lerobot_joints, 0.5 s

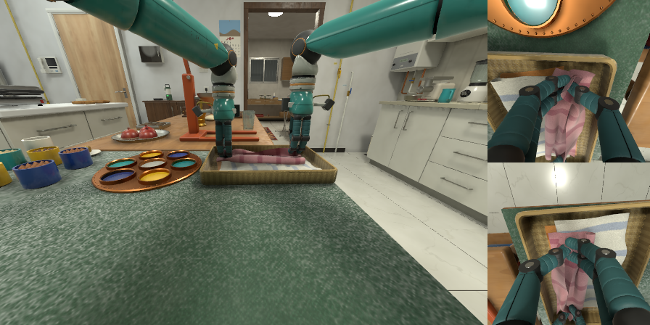R joints 106 43 -76 62 90 -85 -138, 635 -145 45, 0 -1 -100, -100 0 0, 0, tips 0 -5 145, 12 3 146, -12 3 147. L joints 116 23 -100 37 -66 79 35, 644 51 28, -6 0 -100, 100 -1 -6, 0, tips 0 6 145, 12 -5 146, -12 -7 147. Torso joints 397. Base. Head 0 22. Camera 190 0 181, 93 0 -38, 0 -100 0
{"right_j1.pos": 105.5, "right_j2.pos": 43.3, "right_j3.pos": -76.1, "right_j4.pos": 62.3, "right_j5.pos": 90.0, "right_j6.pos": -85.2, "right_j7.pos": -138.2, "right_grip.pos": 0, "right_thumb_x.pos": 0.0, "right_thumb_y.pos": -5.5, "right_thumb_z.pos": 145.5, "right_index_x.pos": 11.5, "right_index_y.pos": 3.0, "right_index_z.pos": 146.4, "right_middle_x.pos": -11.5, "right_middle_y.pos": 2.8, "right_middle_z.pos": 146.7, "left_j1.pos": 116.1, "left_j2.pos": 23.4, "left_j3.pos": -100.3, "left_j4.pos": 37.1, "left_j5.pos": -65.6, "left_j6.pos": 79.1, "left_j7.pos": 34.7, "left_grip.pos": 0, "left_thumb_x.pos": 0.0, "left_thumb_y.pos": 5.5, "left_thumb_z.pos": 144.9, "left_index_x.pos": 11.5, "left_index_y.pos": -5.4, "left_index_z.pos": 146.4, "left_middle_x.pos": -11.5, "left_middle_y.pos": -6.6, "left_middle_z.pos": 146.7, "t1.pos": 397.3, "forward.pos": 0.0, "left.pos": 0.0, "turn_left.pos": 0.0, "pan.pos": -0.1, "tilt.pos": 22.0}

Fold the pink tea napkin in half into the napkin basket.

{"right_j1.pos": 106.0, "right_j2.pos": 43.9, "right_j3.pos": -75.7, "right_j4.pos": 63.3, "right_j5.pos": 90.2, "right_j6.pos": -85.9, "right_j7.pos": -137.8, "right_grip.pos": 0, "right_thumb_x.pos": 0.0, "right_thumb_y.pos": 27.0, "right_thumb_z.pos": 121.9, "right_index_x.pos": 11.5, "right_index_y.pos": -23.0, "right_index_z.pos": 130.4, "right_middle_x.pos": -11.5, "right_middle_y.pos": -23.6, "right_middle_z.pos": 130.3, "left_j1.pos": 117.8, "left_j2.pos": 26.7, "left_j3.pos": -100.7, "left_j4.pos": 44.4, "left_j5.pos": -66.6, "left_j6.pos": 76.9, "left_j7.pos": 38.7, "left_grip.pos": 0, "left_thumb_x.pos": 0.0, "left_thumb_y.pos": -25.8, "left_thumb_z.pos": 123.6, "left_index_x.pos": 11.5, "left_index_y.pos": 20.9, "left_index_z.pos": 130.7, "left_middle_x.pos": -11.5, "left_middle_y.pos": 20.4, "left_middle_z.pos": 130.5, "t1.pos": 397.2, "forward.pos": -0.1, "left.pos": 0.2, "turn_left.pos": 0.0, "pan.pos": 0.0, "tilt.pos": 21.9}
